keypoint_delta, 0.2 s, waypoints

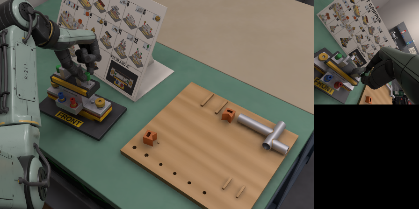R -192 642 726, 23 96 -13, 51 -1 86, 2, tips 20 42 148, 21 72 150, 9 54 76, -13 52 68. Base. Camera 819, 0 73 69, 100 1 0

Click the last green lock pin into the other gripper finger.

R500504500502500504498500496t502511497i502489497m500500500r500499501 B500500500
